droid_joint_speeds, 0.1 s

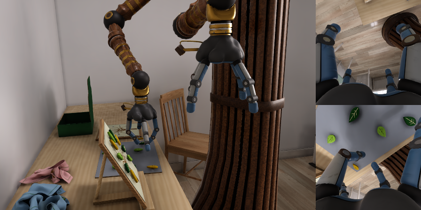R joints 41 59 -139 95 44 -54 -69, 438 -153 96, 0 0 -100, -90 44 0, 33, tips 0 -26 179, 146 0 158, 0 26 179, -146 0 158. L joints -58 48 104 121 -47 -101 26, 498 343 374, 0 0 -100, 0 -100 0, 195, tips 0 110 179, 110 0 179, 0 -110 179, -110 0 179. Torso joints 713. Base. Camera 1084 837 545, -58 -78 -23, -80 60 -3

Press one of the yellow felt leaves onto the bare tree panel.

[-0.44, -0.03, 0.13, -0.22, 0.17, 0.04, -1.37, 0.83, 0.000, 0.000, 0.000, 0.000, 0.000, 0.000, 0.000, 0.000, 0.000, 0.000, 0.000, 0.000, 0.00, 0.00, 0.00, 0.00, 0.00, 0.00, 0.00, 0.00, 0.000, 0.000, 0.000, 0.000, 0.000, 0.000, 0.000, 0.000, 0.000, 0.000, 0.000, 0.000, -0.002, 0.000, 0.000, 0.00]
